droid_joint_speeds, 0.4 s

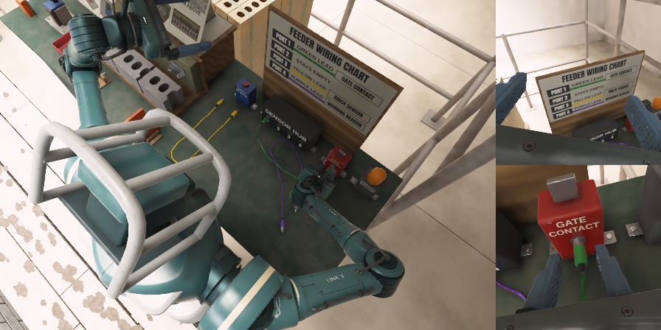R joints 76 37 -114 106 7 -64 -74, 552 -151 75, 82 0 -58, 0 -100 0, 38. L joints 88 63 -21 131 -101 87 26, 388 228 592, 91 -35 -23, -40 -87 -27, 110. Torso joints 480. Base. Camera 57 -216 1071, 30 26 -92, 66 -75 0

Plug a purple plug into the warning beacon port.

[0.09, 0.47, -0.20, 0.70, -0.37, 0.15, -0.13, 0.65, 0.00, 0.00, 0.00, 0.00, 0.00, 0.00, 0.00, 0.00, 0.000, 0.000, 0.000, 0.000]
